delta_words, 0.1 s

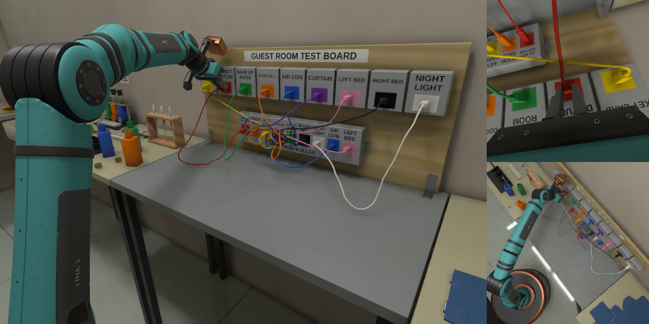R -90 176 1155, 47 65 60, -79 0 62, 16. Camera 446, -2 39 92, 100 5 0

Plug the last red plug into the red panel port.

R near 2 tipaway 0 open 11
